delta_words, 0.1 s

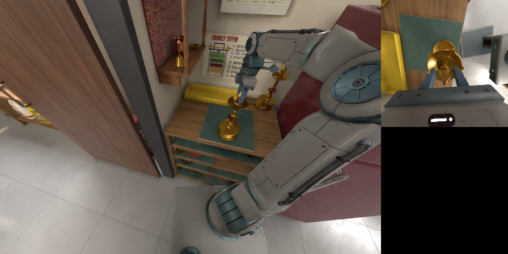R 239 374 505, 0 100 0, -8 0 -100, 44. Base. Camera 671, 0 76 65, 100 0 0

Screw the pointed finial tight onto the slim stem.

R right 0 ccw 28 B500500500
